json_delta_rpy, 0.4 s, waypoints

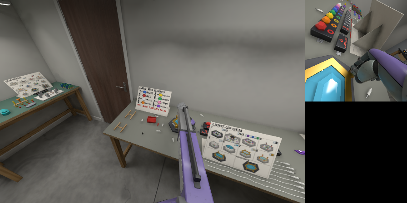R 610 -334 943, 0 -1 -100, -83 -56 0, 0, tips 27 50 114, 23 58 122, 6 62 122, -8 29 65, -17 31 57. Base. Camera 41 149 1704, 80 -17 -57, -21 -98 0

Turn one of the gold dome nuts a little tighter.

{"arm": {"position": {"x": 1.4, "y": 5.1, "z": 4.9}, "rotation": {"roll": 0.5, "pitch": -0.2, "yaw": 0.0}, "grip": 0.44, "thumb": {"thumb_x": -12.5, "thumb_y": -35.9, "thumb_z": 8.4}, "index": {"index_x": 0.4, "index_y": 13.6, "index_z": 1.1}, "middle": {"middle_x": 0.5, "middle_y": 12.3, "middle_z": 1.9}, "ring": {"ring_x": -0.2, "ring_y": 2.1, "ring_z": 11.9}, "little": {"little_x": -0.1, "little_y": 1.0, "little_z": 12.5}}, "base": {"forward": 0.2, "left": 0.2, "turn_left": 0.1}}
